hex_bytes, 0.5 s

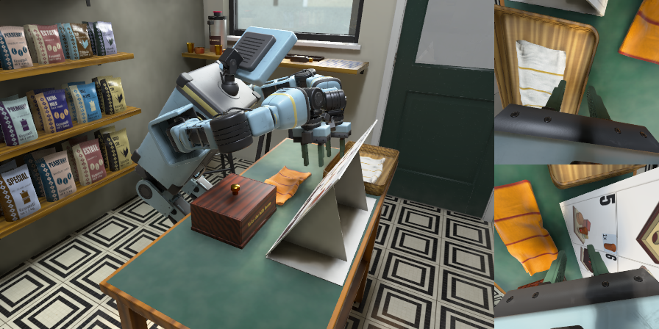R 222 476 993, 14 98 -14, 85 -19 -50, 40. L 343 526 1172, 14 99 -8, -84 16 52, 40. Base. Camera 606, 0 44 90, 100 -1 0

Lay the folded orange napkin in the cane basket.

4375689FEA106A982BA2BB55A2476964F7FB827A36800800800
